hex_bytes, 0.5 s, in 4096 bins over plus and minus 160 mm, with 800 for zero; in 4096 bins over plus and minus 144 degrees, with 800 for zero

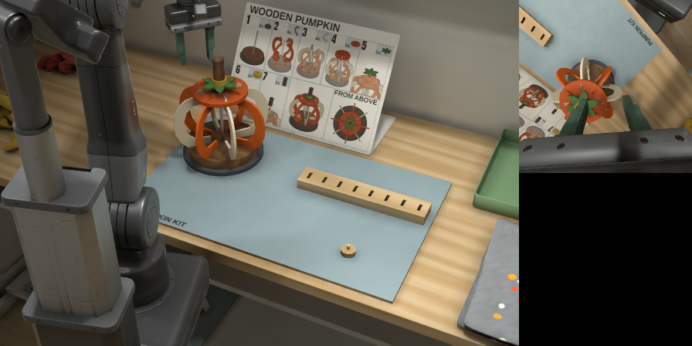R -151 812 1470, 0 100 0, -94 0 -35, 50. Camera 1137, -1 61 79, 100 2 0

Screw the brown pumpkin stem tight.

done
